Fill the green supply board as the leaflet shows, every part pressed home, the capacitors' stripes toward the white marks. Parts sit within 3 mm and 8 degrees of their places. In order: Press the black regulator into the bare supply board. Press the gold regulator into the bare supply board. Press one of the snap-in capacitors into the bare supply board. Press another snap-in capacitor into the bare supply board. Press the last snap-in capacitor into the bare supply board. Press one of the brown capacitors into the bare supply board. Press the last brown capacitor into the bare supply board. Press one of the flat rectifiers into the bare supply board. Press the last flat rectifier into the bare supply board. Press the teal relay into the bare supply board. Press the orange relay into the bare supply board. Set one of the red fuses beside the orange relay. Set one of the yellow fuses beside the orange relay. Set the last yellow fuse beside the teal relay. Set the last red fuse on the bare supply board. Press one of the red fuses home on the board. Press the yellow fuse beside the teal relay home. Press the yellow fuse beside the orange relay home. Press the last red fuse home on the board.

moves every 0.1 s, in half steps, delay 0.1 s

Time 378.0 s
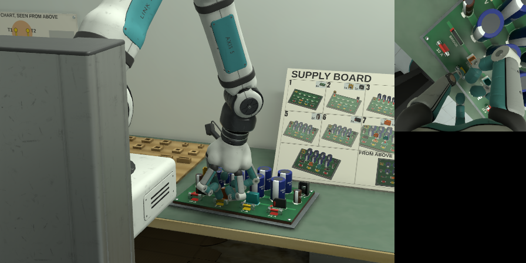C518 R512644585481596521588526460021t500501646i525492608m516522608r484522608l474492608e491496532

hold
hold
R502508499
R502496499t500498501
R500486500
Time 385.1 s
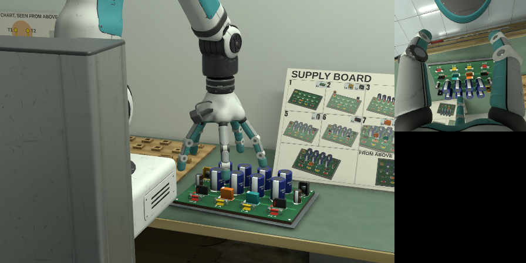C518 R511616566500600499492501600158t500410646i585473647m553573647r447572647l415472647e469481508

hold
hold
hold
hold
hold
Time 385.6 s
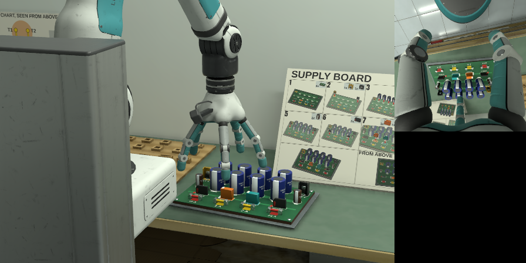C518 R511616566500600499492501600158t500410646i585473647m553573647r447572647l415472647e469481508

done
